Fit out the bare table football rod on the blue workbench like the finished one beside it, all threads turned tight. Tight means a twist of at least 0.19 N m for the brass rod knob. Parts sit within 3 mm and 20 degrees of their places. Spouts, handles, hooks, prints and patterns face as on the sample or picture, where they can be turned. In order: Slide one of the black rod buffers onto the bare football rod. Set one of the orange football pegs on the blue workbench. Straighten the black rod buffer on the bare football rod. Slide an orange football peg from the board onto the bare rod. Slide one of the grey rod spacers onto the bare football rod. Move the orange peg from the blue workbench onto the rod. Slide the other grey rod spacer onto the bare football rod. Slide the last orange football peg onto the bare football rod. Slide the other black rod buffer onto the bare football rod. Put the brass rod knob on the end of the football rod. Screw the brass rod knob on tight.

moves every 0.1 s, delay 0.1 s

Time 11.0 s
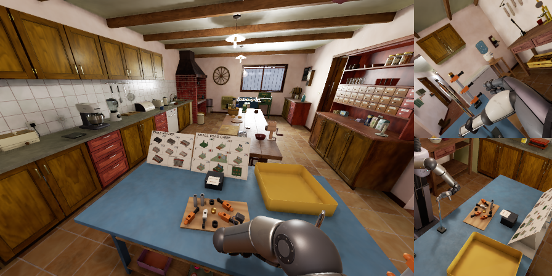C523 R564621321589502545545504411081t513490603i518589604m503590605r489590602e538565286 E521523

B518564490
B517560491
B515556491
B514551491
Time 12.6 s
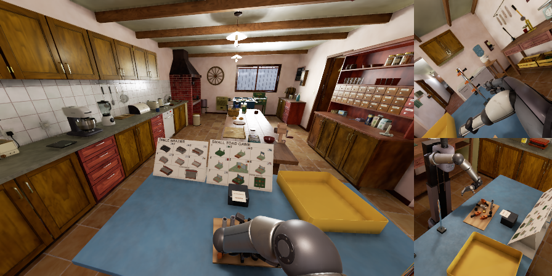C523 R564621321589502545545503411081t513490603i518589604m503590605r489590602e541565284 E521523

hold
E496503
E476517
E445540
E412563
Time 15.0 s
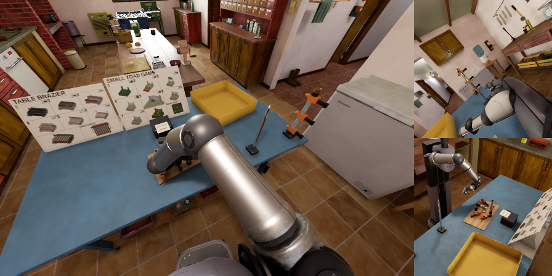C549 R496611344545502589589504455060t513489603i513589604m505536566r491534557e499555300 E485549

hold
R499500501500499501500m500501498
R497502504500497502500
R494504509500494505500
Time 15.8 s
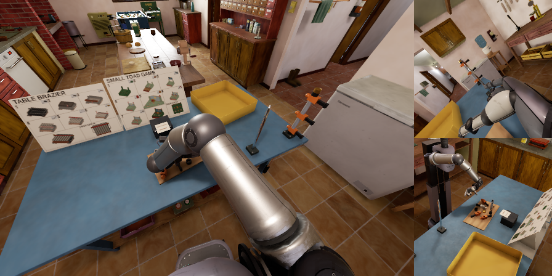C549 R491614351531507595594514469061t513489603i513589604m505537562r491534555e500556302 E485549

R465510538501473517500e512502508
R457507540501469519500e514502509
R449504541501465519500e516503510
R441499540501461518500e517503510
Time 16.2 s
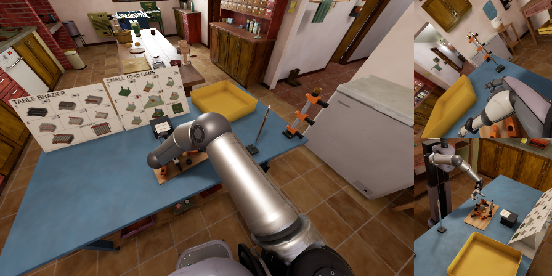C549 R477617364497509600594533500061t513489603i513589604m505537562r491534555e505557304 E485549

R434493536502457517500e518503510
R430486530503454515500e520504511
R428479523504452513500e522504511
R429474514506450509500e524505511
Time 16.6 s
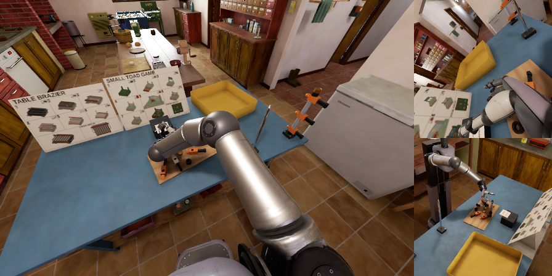C549 R453614375450501587576549543061t513489603i513589604m505537562r491534555e510559308 E485549

R432470505508449505500e525506511
R439469495510449500500e526507511
R448471487512450495500e527507510
R458476481514452490500e527508509
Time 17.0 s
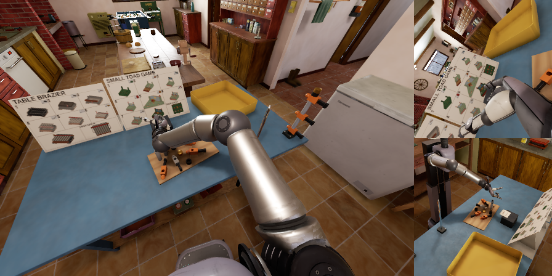C549 R431605374412493546539544581061t513489603i513589604m505537562r491534555e518561311 E485549

R470483478516454485500e527508508
R483492477517458480500e527508507
R495501479518462476500e527508506
R507510483518467473500e527508505
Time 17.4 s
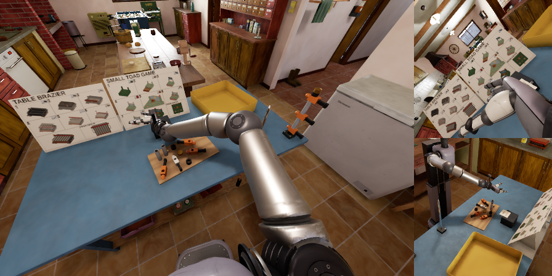C549 R423601366400508499501524597061t513489603i513589604m505537562r491534555e526563313 E485549

R517517489518471471500e527509504
R526523496518476469500
R534526504518481468500
R539527510517485468500e521508502
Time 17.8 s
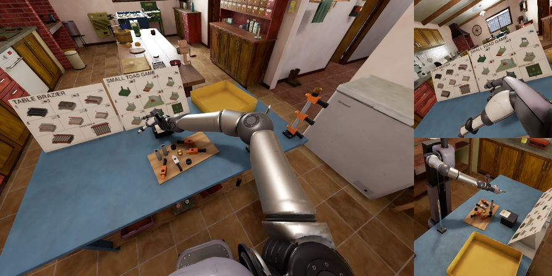C549 R430609363413543476477508597061t513489603i513589604m505537562r491534555e534565314 E485549

R542527514515489469500e520508501
R544525517514492471500e518508501
R544521519512495473500e516506500
R541517518511497476500e514505500
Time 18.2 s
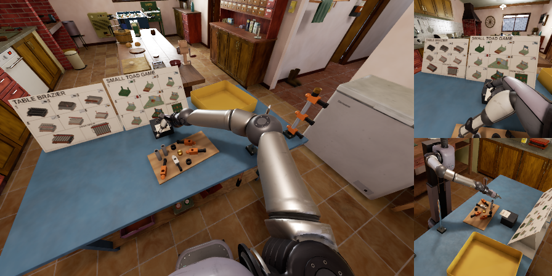C549 R445619369435572477468502595061t513489603i513589604m505537562r491534555e540568315 E485549

R537514517509499479500e512503499
R530510514507500483500e509502499
R524507511505500487500e505501500
R515504506503500492500e504502500
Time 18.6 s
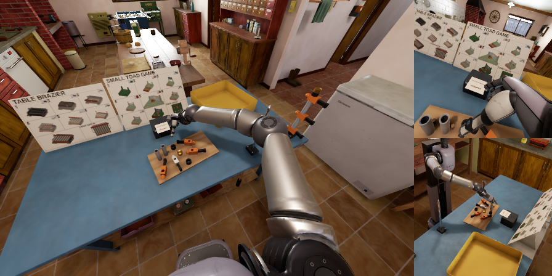C549 R457623374452586483468500595061t513489603i513589604m505537562r491534555e543569315 E485549

hold
R502500500
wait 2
R500499499
Rt500503501i500493502
R500501499t500511501i500484501
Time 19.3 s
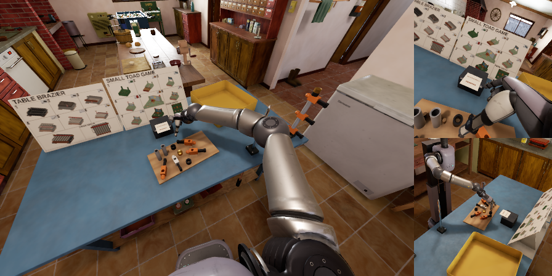C549 R459624375455588484468500595061t513490603i513589604m505537562r491534555e544569315 E485549

R499505498t500511501i500485501
R499511498t500512500i500489500
R499516498t500511500
R500521498t500503500i500496500
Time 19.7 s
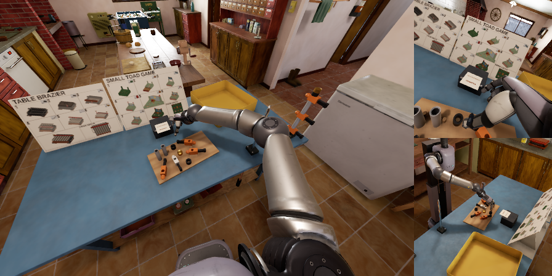C549 R459626375455588484468500595038t513503605i513571606m505537562r491534555e544570315 E485549

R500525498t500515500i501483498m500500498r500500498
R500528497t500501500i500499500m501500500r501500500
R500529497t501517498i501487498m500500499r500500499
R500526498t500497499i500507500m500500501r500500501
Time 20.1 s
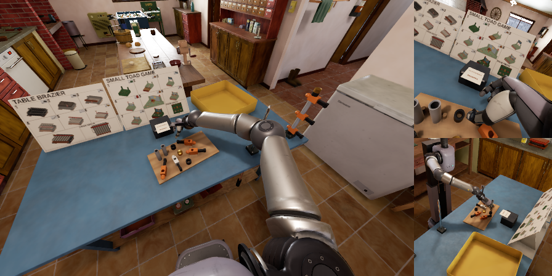C549 R459634375455588484468500595025t513512605i513563605m506537561r492534555e542574315 E485549

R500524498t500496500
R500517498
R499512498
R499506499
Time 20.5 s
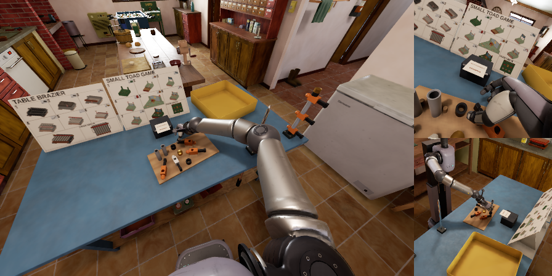C549 R459642374455588484468500595029t513511605i513567605m505537562r492534555e541577315 E485549

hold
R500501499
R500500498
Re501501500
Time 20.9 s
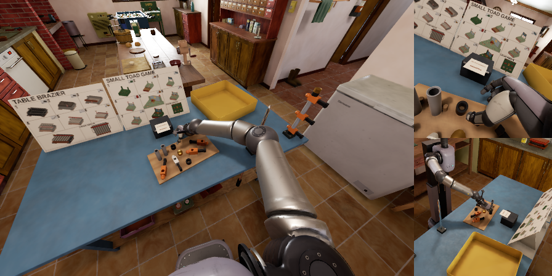C549 R459643375455588484468500595029t513510605i513568605m505537562r492534555e541578315 E485549

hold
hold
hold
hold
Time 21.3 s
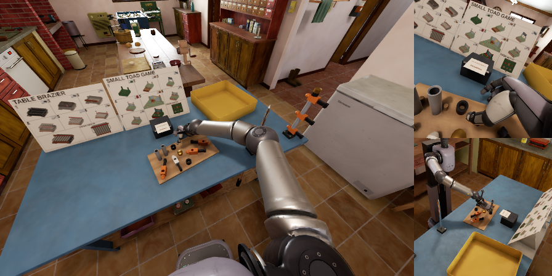C549 R459644374455588484468500595029t513510605i513568605m505537562r492534555e541578315 E485549

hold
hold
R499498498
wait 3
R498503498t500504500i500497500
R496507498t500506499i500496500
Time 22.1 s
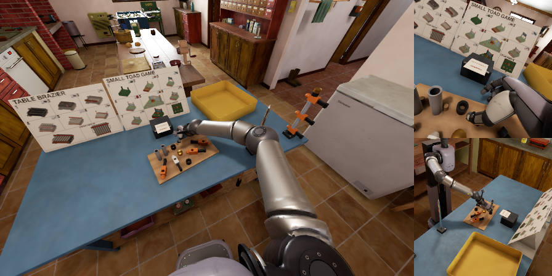C549 R459644374455588484468500595029t513510605i513568605m505537562r492534555e541578315 E485549

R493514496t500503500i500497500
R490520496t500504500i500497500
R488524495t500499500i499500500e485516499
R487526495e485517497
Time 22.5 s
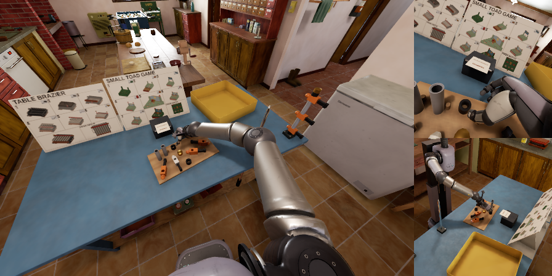C549 R457649373455588484468500595022t513515604i513564605m505537562r492534555e537581315 E485549

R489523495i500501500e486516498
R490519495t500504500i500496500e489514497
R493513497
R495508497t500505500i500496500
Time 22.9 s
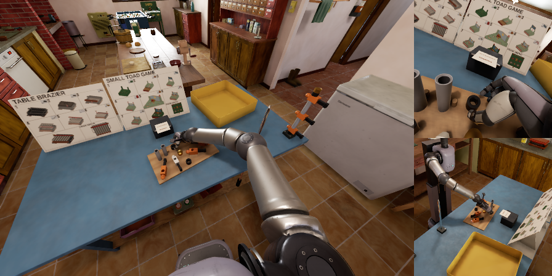C549 R453656372455588484467500595021t513516604i513562605m505537562r492534555e533586314 E485549

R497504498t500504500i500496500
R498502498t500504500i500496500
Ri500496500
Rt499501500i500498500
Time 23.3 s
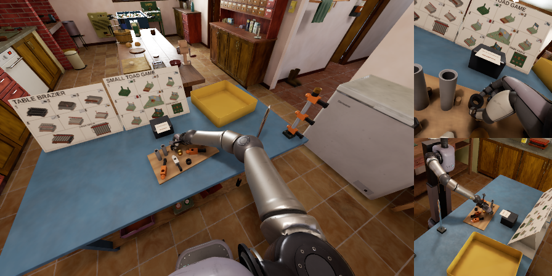C549 R453658372455588484468500595015t513520604i513559605m505537562r492534555e533587314 E485549

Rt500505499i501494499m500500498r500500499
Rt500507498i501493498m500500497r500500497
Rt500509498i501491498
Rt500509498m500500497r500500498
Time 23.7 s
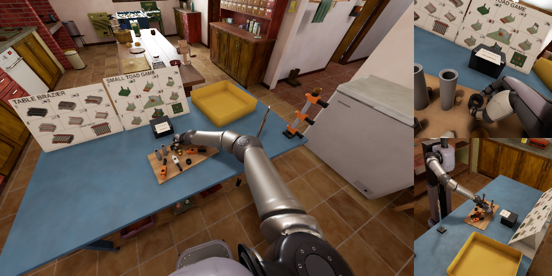C549 R453658372455588484468500595014t513521604i513557605m505537559r492534553e532587314 E485549

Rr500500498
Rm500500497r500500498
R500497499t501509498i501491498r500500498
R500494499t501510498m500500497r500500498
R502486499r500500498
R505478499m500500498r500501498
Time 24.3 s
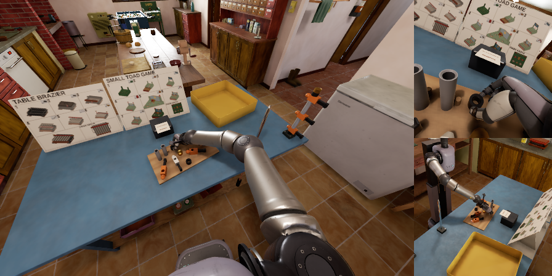C549 R453657372455588484468500595013t513521604i513557605m505537555r492534550e533586314 E485549

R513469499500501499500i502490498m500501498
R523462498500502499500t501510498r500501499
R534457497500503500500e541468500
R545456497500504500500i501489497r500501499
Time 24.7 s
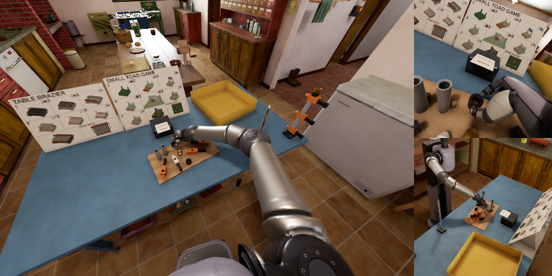C549 R458647372455588485469500595014t513521604i513557605m505538553r492535548e541576315 E485549

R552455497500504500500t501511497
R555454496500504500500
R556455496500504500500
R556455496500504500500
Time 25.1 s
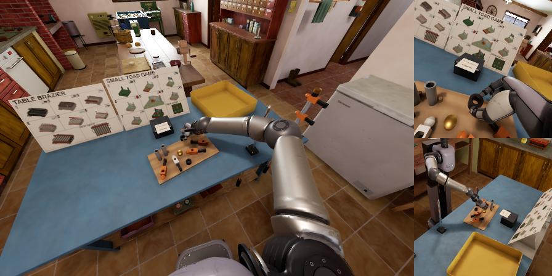C549 R474633372454588488474500596014t513521604i513557605m505538553r492536547e559567311 E485549

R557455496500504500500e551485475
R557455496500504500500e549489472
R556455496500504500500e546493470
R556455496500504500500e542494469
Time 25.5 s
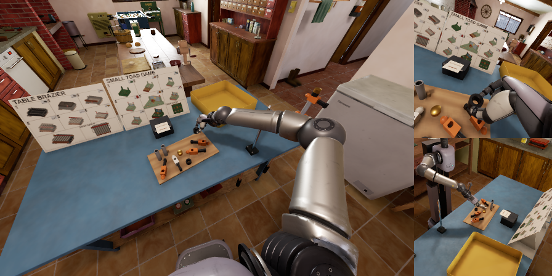C549 R493618371453588490479499598014t513521604i513557605m505538553r492536547e575562302 E485549

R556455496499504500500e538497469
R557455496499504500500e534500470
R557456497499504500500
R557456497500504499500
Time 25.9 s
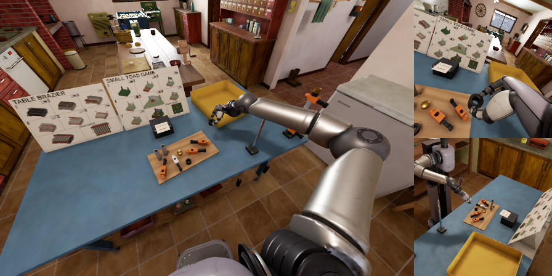C549 R512604370453588492483500599014t513521604i513557605m505538553r492536547e587561292 E485549

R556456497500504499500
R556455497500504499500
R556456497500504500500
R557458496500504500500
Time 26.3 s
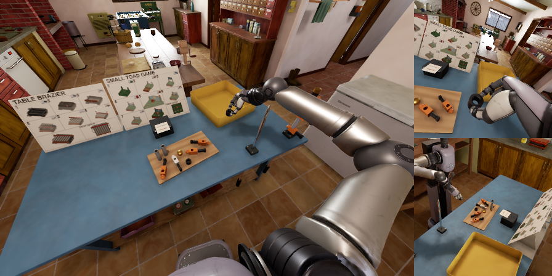C549 R531589370453588494488500599014t513521604i513557605m505538553r492536547e594562284 E485549

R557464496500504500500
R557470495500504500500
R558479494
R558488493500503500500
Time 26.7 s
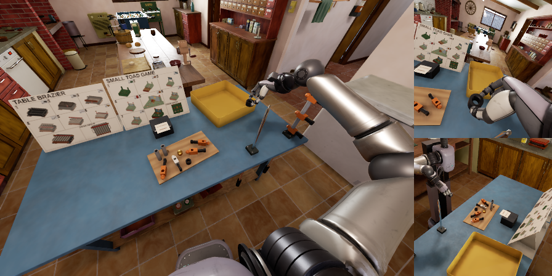C549 R550578369452588497493500600014t513521604i513557605m505538553r492536547e597563279 E485549

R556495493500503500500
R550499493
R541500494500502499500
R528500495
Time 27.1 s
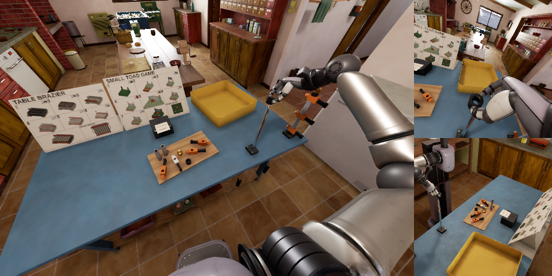C549 R568576367452588498496500600014t513521604i513557605m505538553r492536547e600566275 E485549

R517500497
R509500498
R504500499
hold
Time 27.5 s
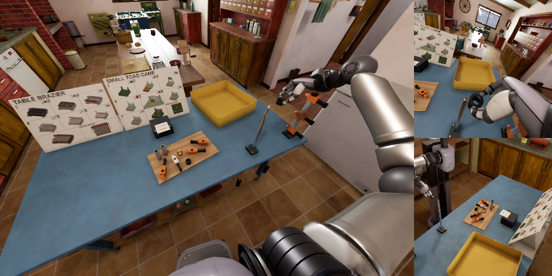C549 R575576366453588499496500600014t513521604i513557605m505538553r492536547e600567274 E485549

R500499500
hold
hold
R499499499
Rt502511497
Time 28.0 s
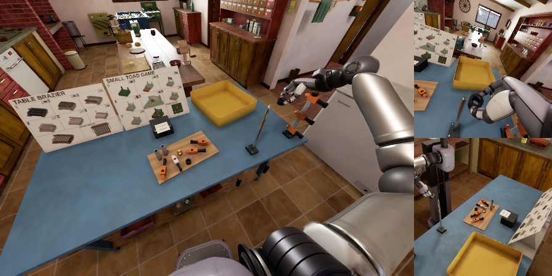C549 R575576366453588499496500600014t513521604i513557605m505538553r492536547e600566274 E485549

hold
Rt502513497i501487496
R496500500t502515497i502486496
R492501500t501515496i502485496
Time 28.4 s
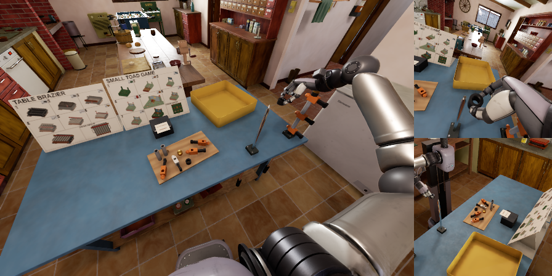C549 R575576366453588499496500600013t514521604i512557605m505538553r492536547e600566274 E485549

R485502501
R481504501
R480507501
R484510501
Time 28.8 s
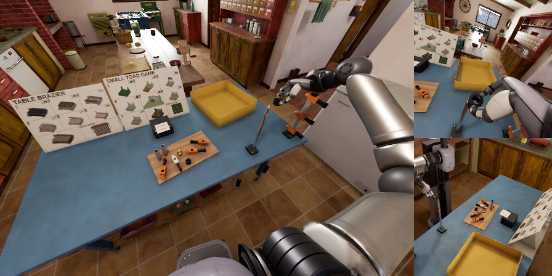C549 R570578367453588498496500600013t514522604i512557605m505538553r492536547e600566275 E485549

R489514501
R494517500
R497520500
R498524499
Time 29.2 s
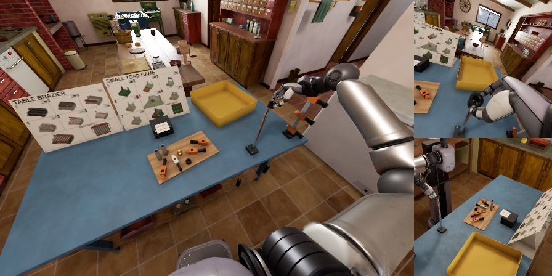C549 R568582367452588499497499600013t514521604i512557605m505538553r492536547e601568274 E485549

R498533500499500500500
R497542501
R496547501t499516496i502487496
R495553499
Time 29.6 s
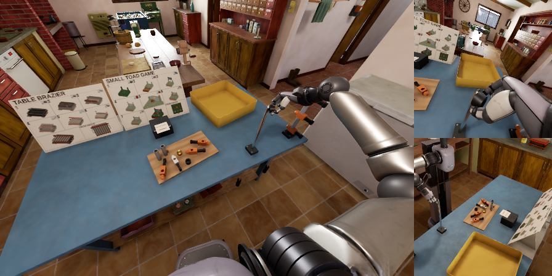C549 R568594367452588499497500600013t513521604i512556605m505538553r492536547e601571272 E485549

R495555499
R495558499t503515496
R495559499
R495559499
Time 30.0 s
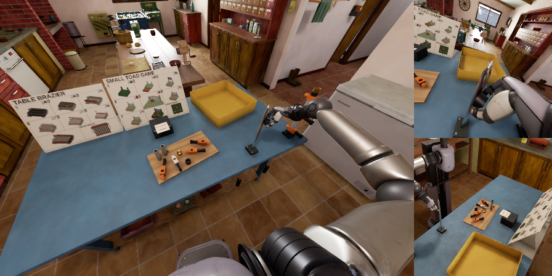C549 R568612367452588499497500600013t512522604i512556605m505538553r492536547e602574271 E485549

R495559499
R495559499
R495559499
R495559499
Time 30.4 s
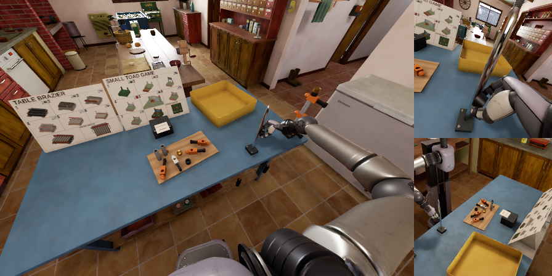C549 R568631367452588499497500600013t512522604i512556605m505538553r492536547e601575273 E485549

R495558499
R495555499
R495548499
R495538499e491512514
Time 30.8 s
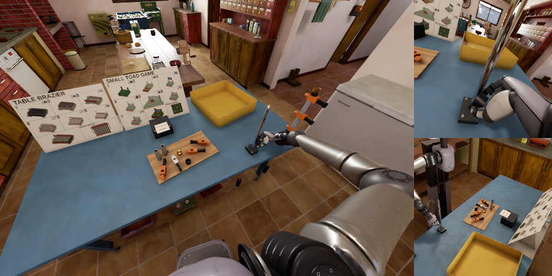C549 R568648367452588499497500600012t512522604i512556605m505538553r492536547e598576279 E485549

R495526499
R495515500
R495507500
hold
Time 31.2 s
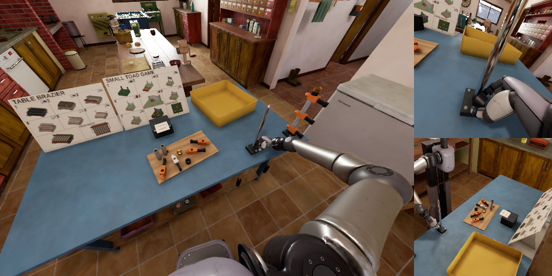C549 R568654367452588499497500600012t513522604i512556605m505538553r492536547e597578281 E485549

hold
hold
Rt502511497i502490497
R495500499500498500500t501504499i501497499
Rt500499500i500501500
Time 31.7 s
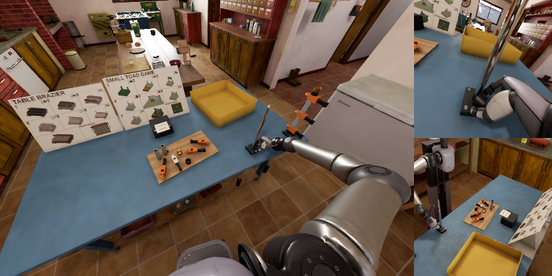C549 R568655367452588499497500600013t513521604i512557605m505538553r492536547e597578282 E485549

R496499500t500498500i500502500
R499497500t500497500i500503500
R504494500t500496500i500504500
R511489499t500493500i500508500m500499504r500499504
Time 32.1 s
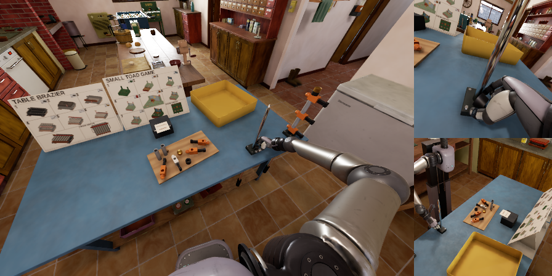C549 R568654367452588498496500600018t512518604i512561605m505538553r492536547e597578281 E485549

R519484497500501499500m500500505
R523481489m500500505r500499505
R524479479m500500505r500499504
R519481465500500499500i500500501m500499504r500499504
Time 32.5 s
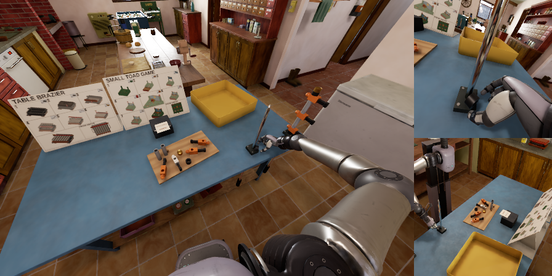C549 R576649364453588499497500600027t512513604i512567605m505537559r492534553e600577276 E485549

R512482454500499499500m500499503e520505446
R498484451500499498500m500500502e517503445
R484484454500499498500e512500450
R466484463500499497500e507498463
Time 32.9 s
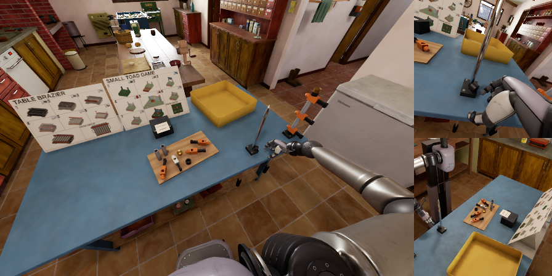C549 R577645350454589498496500600027t512512604i512567606m505537562r492534555e606579259 E485549

R452483474500499497500
R440482484
R434482491500499498500
R432480499500499498500
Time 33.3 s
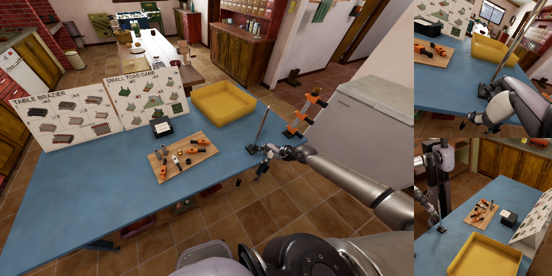C549 R560639343457590498495500600027t512512604i512567606m505537562r492534555e607577254 E485549

R433479507500499498500
R434478517500499498500
R436477525500499498500
R437476530500499498500
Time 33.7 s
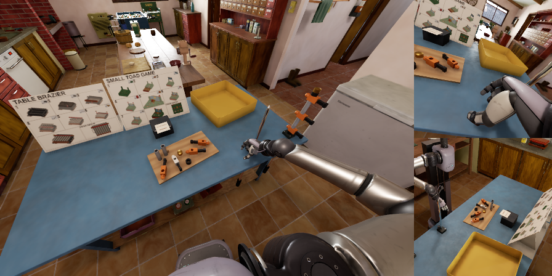C549 R538632347459591497493500600027t512512604i512567606m505537562r492534555e604577267 E485549

R438476532501499498500
R438477532501499498500
R439479530501500498500
R442488526500500498500
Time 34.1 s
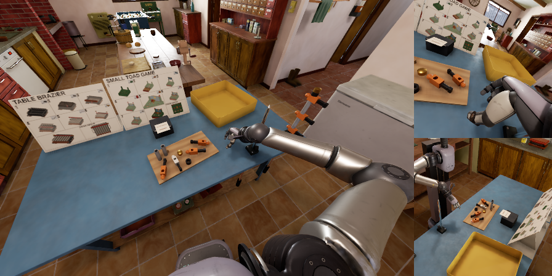C549 R519625357462592497492500600027t512512604i512567606m505537562r492534555e594573286 E485549

R445500521500499498500
R450517514501499498500
R454530508501499498500e465510532
R460538503501499498500e468515525
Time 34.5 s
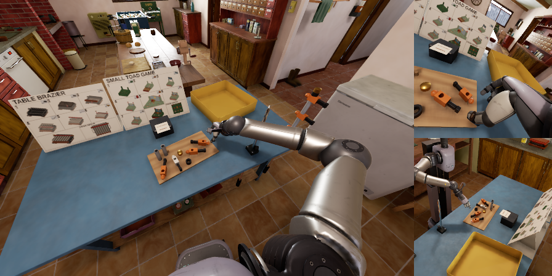C549 R502629363464593497491500600027t512512604i512567606m505537562r492534555e582573299 E485549

R466538499e473517519
R476530498e480514513
R484521498500500499500
R491512498
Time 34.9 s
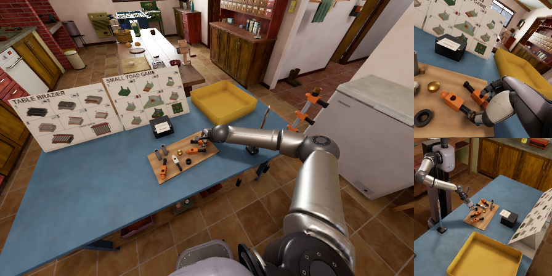C549 R493640363465594496490500600027t512512604i512567606m505537562r492534555e574578305 E485549

R494506499
R497503499
hold
hold
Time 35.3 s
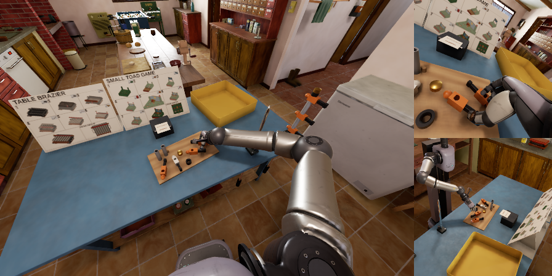C549 R492642363466594496491500600027t512512604i512567606m505537562r492534555e572579306 E485549

hold
R498503499t500504501i500496500
R496507499t500504500i501496499
R493515500t500503500i500497500
R491521500t500503500i500496500
